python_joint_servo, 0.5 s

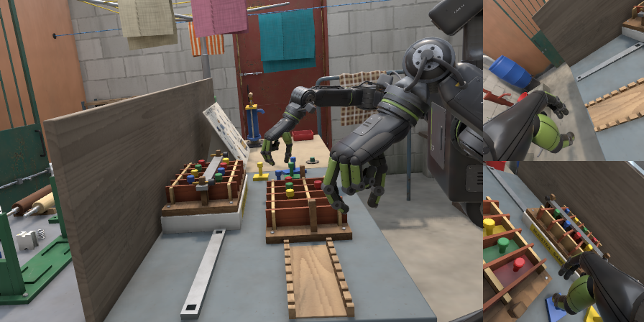R joints 96 55 -88 101 83 -61 21, 538 -201 118, 0 2 -100, 88 48 1, 34, tips 15 22 125, 24 71 125, 6 71 126, -10 40 66, -21 39 60. L joints 129 104 -86 129 83 -102 41, 298 447 214, 0 -1 -100, -93 -35 0, 33, tips 15 -23 125, 23 -71 126, 7 -71 125, -10 -40 66, -22 -39 59. Torso joints 281. Base. Camera 304 1047 436, 27 -93 -24, -96 -26 -9
right.servo_j([1.669, 0.951, -1.529, 1.762, 1.444, -1.059, 0.368])
right.gripper.move(0.034)
right.move_thumb(0.015, 0.022, 0.125)
right.move_index(0.024, 0.071, 0.125)
right.move_middle(0.006, 0.071, 0.126)
right.move_ring(-0.010, 0.040, 0.066)
right.move_little(-0.021, 0.039, 0.060)
left.servo_j([2.253, 1.813, -1.495, 2.255, 1.457, -1.781, 0.713])
left.gripper.move(0.033)
left.move_thumb(0.015, -0.023, 0.125)
left.move_index(0.023, -0.071, 0.126)
left.move_middle(0.007, -0.071, 0.125)
left.move_ring(-0.010, -0.040, 0.066)
left.move_little(-0.022, -0.039, 0.059)
torso.move(0.281)
base.move(0.000, 0.000, 0.000)

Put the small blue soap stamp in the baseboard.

right.servo_j([1.597, 1.006, -1.505, 1.556, 1.713, -1.015, -0.210])
right.move_middle(0.006, 0.072, 0.126)
right.move_ring(-0.010, 0.041, 0.066)
left.servo_j([2.252, 1.813, -1.495, 2.256, 1.456, -1.781, 0.714])
left.gripper.move(0.034)
left.move_thumb(0.015, -0.022, 0.125)
left.move_index(0.024, -0.071, 0.126)
left.move_little(-0.021, -0.040, 0.058)
